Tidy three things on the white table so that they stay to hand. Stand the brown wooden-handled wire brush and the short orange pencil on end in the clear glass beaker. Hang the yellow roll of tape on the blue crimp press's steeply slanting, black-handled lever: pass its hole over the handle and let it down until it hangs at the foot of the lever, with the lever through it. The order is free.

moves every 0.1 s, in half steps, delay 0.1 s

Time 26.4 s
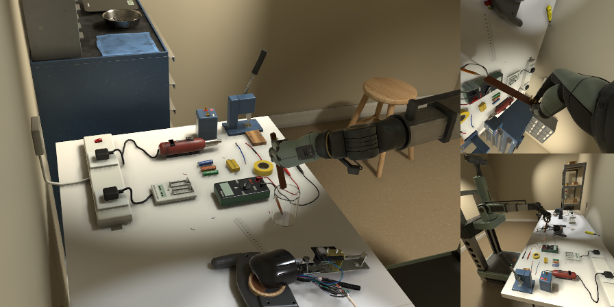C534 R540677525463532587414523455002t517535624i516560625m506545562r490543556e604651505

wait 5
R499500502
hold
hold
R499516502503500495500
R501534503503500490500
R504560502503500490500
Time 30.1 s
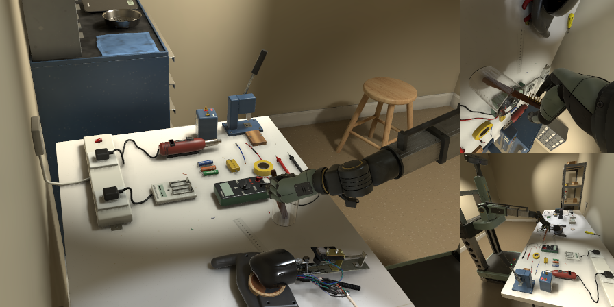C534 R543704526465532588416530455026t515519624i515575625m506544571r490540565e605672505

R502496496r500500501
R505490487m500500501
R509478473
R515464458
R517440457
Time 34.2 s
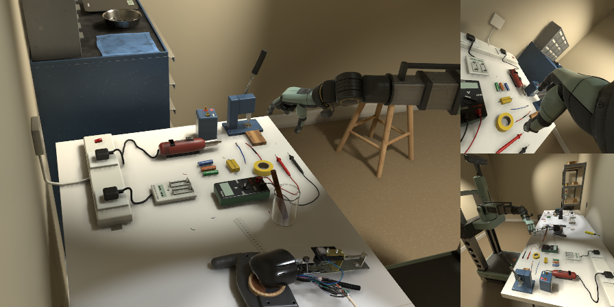C534 R550687578477594525420467550054t515499624i515594625m506544574r490540566e611649555

R502540526467524517500
R502544523467524517500
R503548520467524517500
R503548520469524518500
R503548520469524518500
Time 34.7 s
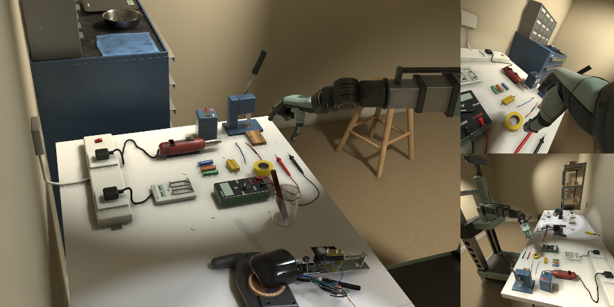C534 R550697583467594506436472571054t515499624i515594625m506544574r490540566e612656562

R502546519469524518500
R503548520467526517500
R502548517467524517500
R504548518469524518500
R502546517469522518500
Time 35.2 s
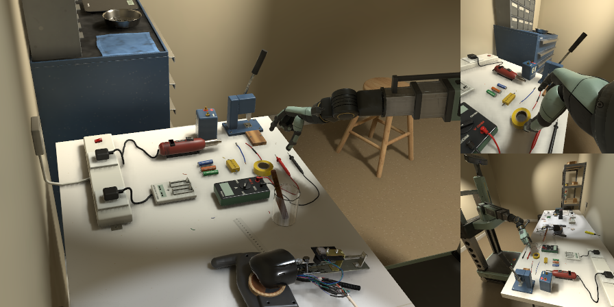C534 R551708587454588491454485588054t515499624i515594625m506544574r490540566e614665567

R503542515472522515500
R503532513478516511500
R501522507485512508500
R500512504
R499504502
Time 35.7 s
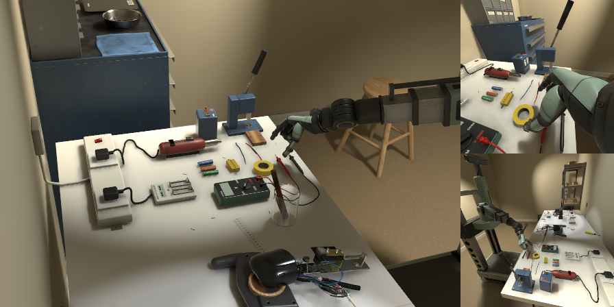C534 R551716590442579482468499595054t515499624i515594625m506544574r490540566e616672571

hold
hold
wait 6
R488508496
R477520493
R458538485
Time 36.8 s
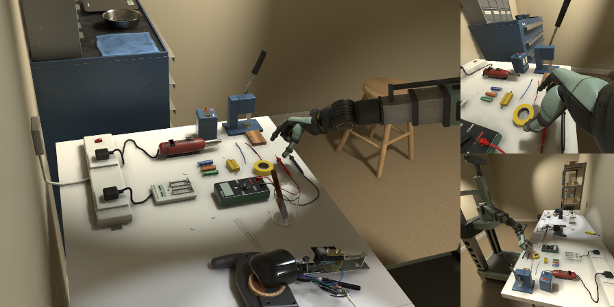C534 R551717590441579481469500595054t515499624i515594625m506544574r490540566e615673571

R448552482
R453558482
R466554487
R483546494
R492540498
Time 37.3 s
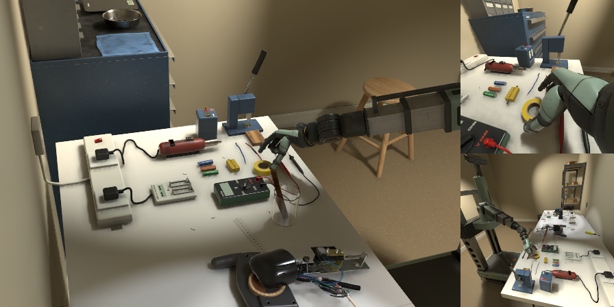C534 R541727586441579481469500595054t515499624i515594625m506544574r490540566e606682568

R497530501
R500520500
R500508500
hold
hold
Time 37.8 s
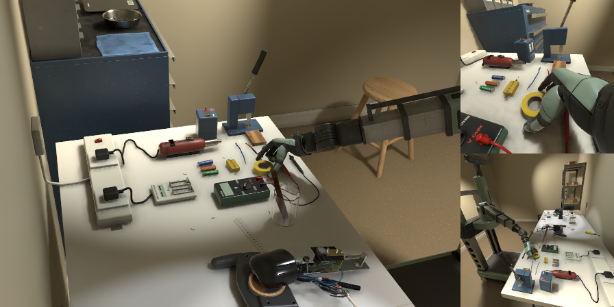C534 R540734586441579481469500595054t515499624i515594625m506544574r490540566e605688568

R500500500t500504500i500497500
Rt500506500i500495500
hold
Rt500505500i500495500
Rt500505500i500495500
Rt500505500i500495500
Rt500505500i500495500
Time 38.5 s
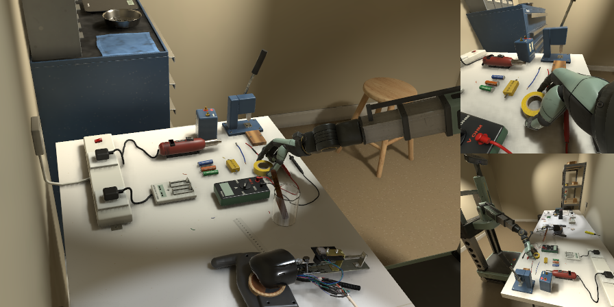C534 R541734586441579481469500595043t515507624i515586625m506544574r490540566e605688568

Rt500504500i500495500
hold
Rt501512499i501488499m500500497r500500498
Rt501520498i502480498r500500497
Rt501522497i502479497m500500497r500500497
Rt501523497i502477497m500500497r500500497
Rt502523497m500500497r500500497
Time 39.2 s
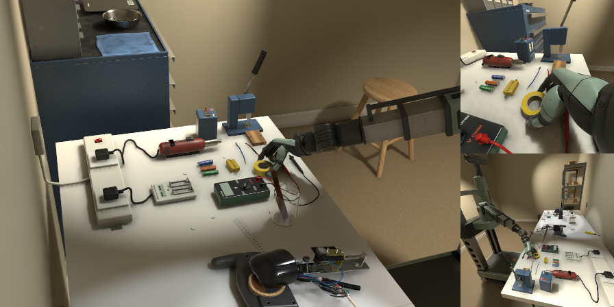C534 R541734586441579481469500595037t515511624i515582625m506544571r490540563e605688568

Rm500500497r500500497
Rm500500497r500501497
hold
Rm500500497r500501497
R500496500
R500490500m500500497r500501498
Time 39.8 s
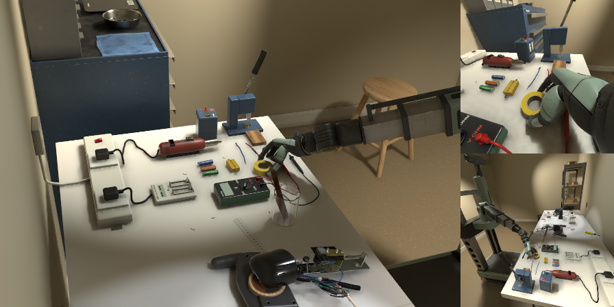C534 R541734586441579481469500595037t515511624i515582625m506544565r490542557e605688568

R504476502
R510456503
R517438515499500502500
R523428534498500504500
R527424561496500507500
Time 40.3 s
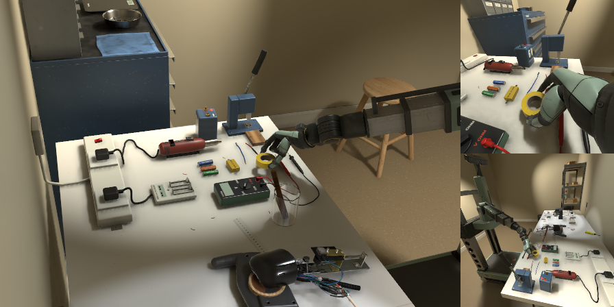C534 R542727587441579481469500595037t515511624i515582625m506544563r490542556e607682569

R530426583497500510500
R529428596496500512500
R529430600495500513500
R531432601495500513500
R531432601495500513500
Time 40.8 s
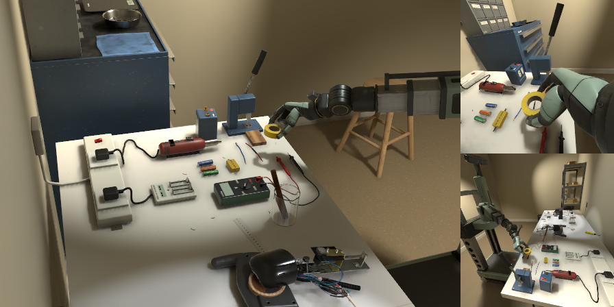C534 R549709607435573478469501595037t515511624i515582625m506544563r490542556e616670584

R528432602496500512500
R527430601496500512500
R524430602495500513500
R521428603495502513500
R517428603495502513500
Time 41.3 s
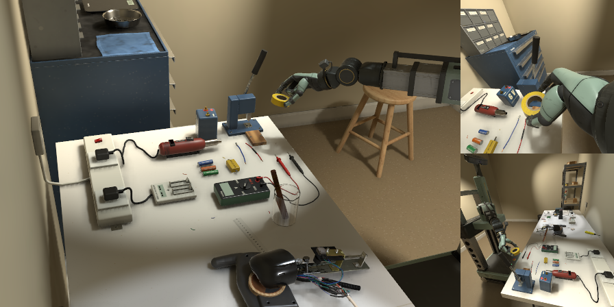C534 R555693630429566475468502595037t515511624i515582625m506544563r490542556e624661604

R515428602495500513500
R513428601495500513500
R513428601495500513500
R512428599495500513500
R512432594495500513500
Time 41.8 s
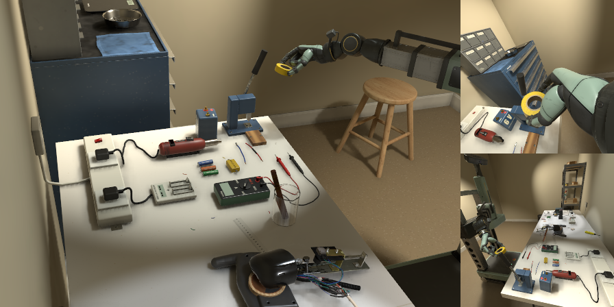C534 R558677653423557473468503595037t515511624i515582625m506544563r490542556e628651624

R511442580496502512500
R507458557498502508500
R502474535
R500488513499500502500
R500496504
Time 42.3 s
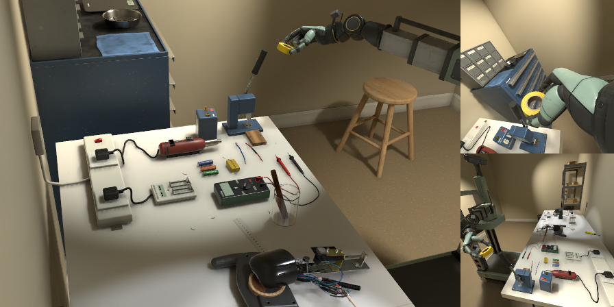C534 R560667667419551472469503595037t515511624i515582625m506544563r490542556e630644638

hold
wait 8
R497498496
hold
hold
hold
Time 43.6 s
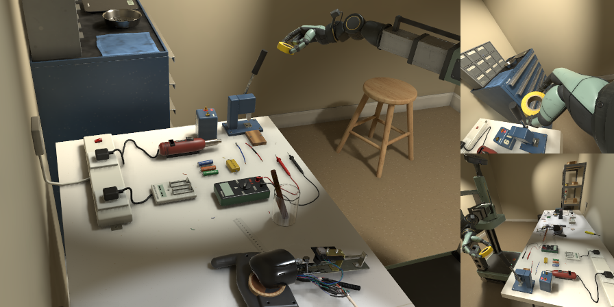C534 R560666667419551472469503595037t515511624i515582625m506544563r490542556e630644639

R489494495
R476490490499500502500
R453482482
R437476479
R432474479501498503500
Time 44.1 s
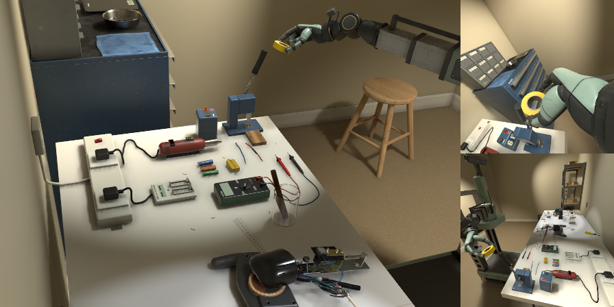C534 R555664665419550471469503595037t515511624i515582625m506544563r490542556e627643638

R442480481
R455490486499500502500
R468502488
R476516490
R481528493
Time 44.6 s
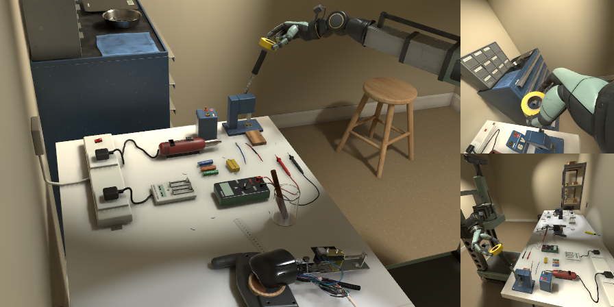C534 R544662662418549471468503595037t515511624i515582625m506544563r490542556e616640636

R480540494
R479550494
R473566491
R470578489
R466586487
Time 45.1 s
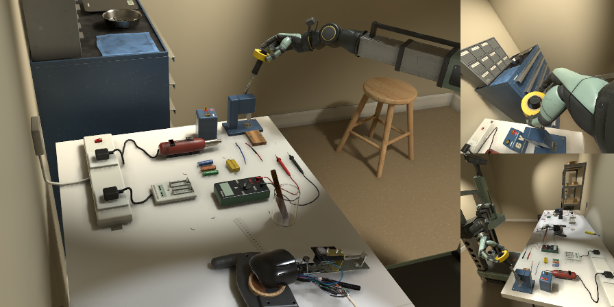C534 R539673660418549471468503595037t515511624i515582625m506544563r490542556e612649635

R466588487
R468582488496500498500
R471576490492500498500
R474564493487500495500
R479552496481500493500
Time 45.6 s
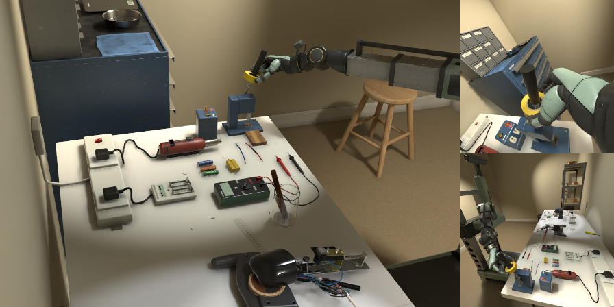C534 R533690658418549470468505595037t515511624i515582625m506544563r490542556e605664634

R484540496480500492500
R487530498479500494500
R492520498482500495500
R494512499487500495500
R496506498
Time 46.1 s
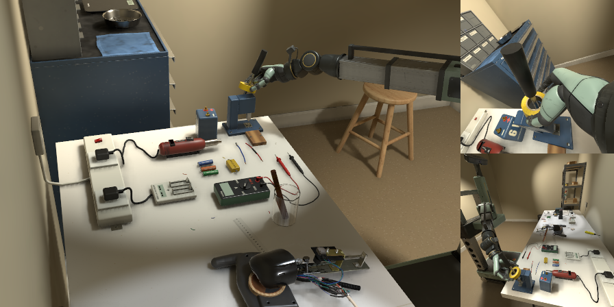C534 R529700657420547463469520593037t515511624i515582625m506544563r490542556e600669637

hold
hold
hold
Rt501512499i501489499m500501500
Rt500499500i500499500m500500501
Ri500501500m500499500
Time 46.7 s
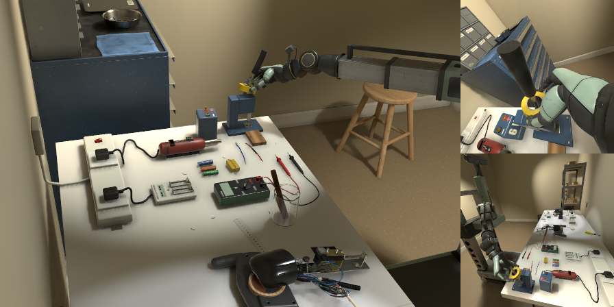C534 R529700657421548461469524592037t515511624i515582625m506544563r490542556e600669637

hold
Rt501500500i500501500m500500499
Rt500499500
Rt500495500i500505500m500500501
Rt500493500i500508500m500500506r500498505
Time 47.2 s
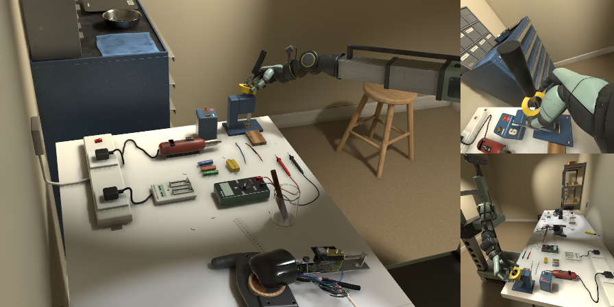C534 R529700657421548461469524592041t515508624i515584625m506544563r490542556e600669637

Rt500491500i500510500m500500508r500497506
Rt500490500i500510500m500500506r500498506
Rt500492500i500508500m500500505r500500505
Rm500500504
Rr500500503
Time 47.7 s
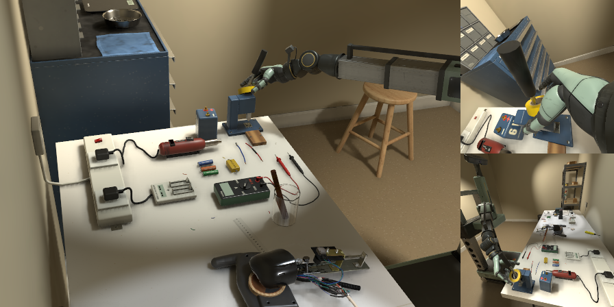C534 R529700657421548461469524592063t515494624i515600625m506543572r490540564e600669637

hold
R506500501r500500501
R518502505
R535504511
R556504518
R576498523504500500500
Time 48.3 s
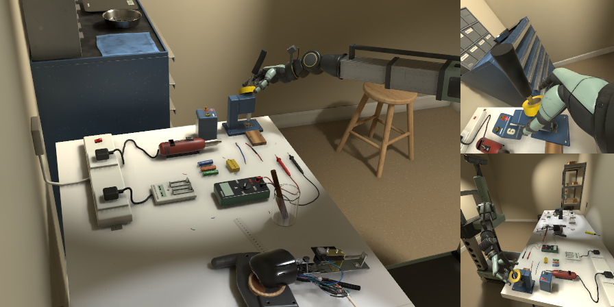C534 R532701658421547461469524592064t515493624i515601625m506543574r490540566e602669638

R592488527512500504500
R591478524515500506500
R575476520515500506500
R550482512510500503500
R524490506506500501500
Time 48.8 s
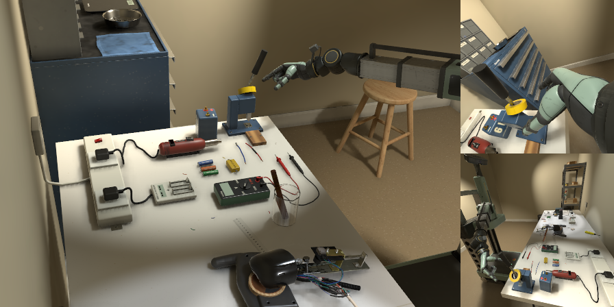C534 R550698664420548465468516594064t515493624i515601625m506543574r490540566e620669640

hold
hold
hold
hold
hold
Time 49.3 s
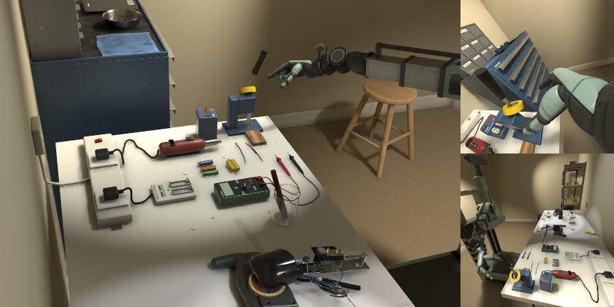C534 R553697665419549466468513594064t515493624i515601625m506543574r490540566e623668640

hold
hold
hold
hold
hold
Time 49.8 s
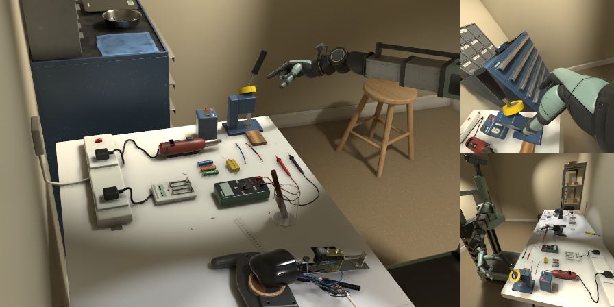C534 R553697665419549466468513594064t515493624i515601625m506543574r490540566e623668640

done
